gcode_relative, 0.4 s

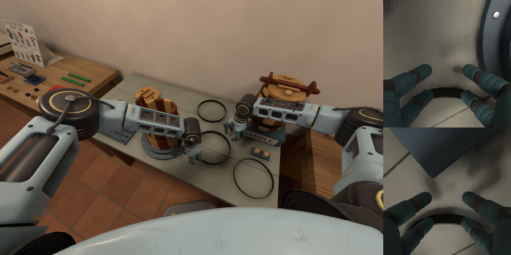R 453 -284 44, 0 0 -100, -94 -35 0, 35, tips 19 -26 131, 19 26 131, -19 26 131, -19 -26 131. L 367 -45 44, 0 0 -100, 94 35 0, 36, tips 19 26 131, 19 -26 131, -19 -26 131, -19 26 131. Base. Head -9 55. Camera 125 -12 632, 56 -8 -82, -15 -99 0

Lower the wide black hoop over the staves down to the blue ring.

T1 G91 G1 X-0.7 Y1.7 Z-15.2 A0.0 B0.0 C0.0 S35.7
T2 G91 G1 X0.9 Y-1.8 Z-16.1 A0.0 B0.0 C0.0 S35.4
